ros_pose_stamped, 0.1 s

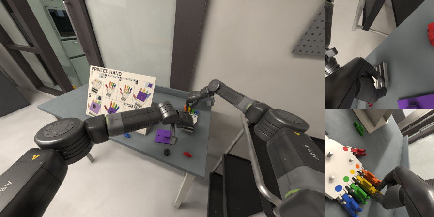R 678 -364 23, 27 -10 -96, 52 85 5, 0, tips 14 40 123, 16 57 125, 7 45 64, -10 43 56, -22 41 51. L 506 -233 27, 48 -7 -87, 12 99 -1, 5, tips 15 -32 125, 15 -61 126, 6 -44 74, -10 -40 66, -21 -40 60. Base. Head -14 32. Camera 138 -22 472, 76 -20 -62, -24 -97 3
right_pose: {position: {x: 0.6776, y: -0.3637, z: 0.0225}, orientation: {x: 0.271, y: 0.951, z: -0.013, w: 0.145}}
right_gripper: {position: 0.0000}
right_thumb: {thumb_x: 0.0138, thumb_y: 0.0403, thumb_z: 0.1234}
right_index: {index_x: 0.0160, index_y: 0.0569, index_z: 0.1250}
right_middle: {middle_x: 0.0069, middle_y: 0.0447, middle_z: 0.0639}
right_ring: {ring_x: -0.0103, ring_y: 0.0429, ring_z: 0.0564}
right_little: {little_x: -0.0216, little_y: 0.0412, little_z: 0.0514}
left_pose: {position: {x: 0.5061, y: -0.2331, z: 0.0269}, orientation: {x: 0.059, y: 0.966, z: -0.020, w: 0.250}}
left_gripper: {position: 0.0049}
left_thumb: {thumb_x: 0.0148, thumb_y: -0.0324, thumb_z: 0.1246}
left_index: {index_x: 0.0153, index_y: -0.0611, index_z: 0.1263}
left_middle: {middle_x: 0.0063, middle_y: -0.0437, middle_z: 0.0744}
left_ring: {ring_x: -0.0099, ring_y: -0.0402, ring_z: 0.0662}
left_little: {little_x: -0.0215, little_y: -0.0395, little_z: 0.0599}
base: {forward: 0.0000, left: 0.0000, turn_left: 0.000}
head: {pan: -0.240, tilt: 0.551}

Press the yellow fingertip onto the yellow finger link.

right_pose: {position: {x: 0.6782, y: -0.3642, z: 0.0267}, orientation: {x: 0.270, y: 0.953, z: -0.017, w: 0.140}}
right_thumb: {thumb_x: 0.0159, thumb_y: 0.0466, thumb_z: 0.1217}
right_index: {index_x: 0.0171, index_y: 0.0501, index_z: 0.1228}
right_middle: {middle_x: 0.0069, middle_y: 0.0447, middle_z: 0.0645}
right_ring: {ring_x: -0.0099, ring_y: 0.0421, ring_z: 0.0577}
right_little: {little_x: -0.0210, little_y: 0.0408, little_z: 0.0527}
left_pose: {position: {x: 0.5088, y: -0.2319, z: 0.0209}, orientation: {x: 0.060, y: 0.967, z: -0.014, w: 0.247}}
left_gripper: {position: 0.0055}
left_thumb: {thumb_x: 0.0156, thumb_y: -0.0325, thumb_z: 0.1250}
left_index: {index_x: 0.0151, index_y: -0.0618, index_z: 0.1263}
left_middle: {middle_x: 0.0062, middle_y: -0.0433, middle_z: 0.0740}
left_ring: {ring_x: -0.0099, ring_y: -0.0403, ring_z: 0.0662}
left_little: {little_x: -0.0212, little_y: -0.0395, little_z: 0.0600}
base: {forward: -0.0001, left: 0.0000, turn_left: 0.000}
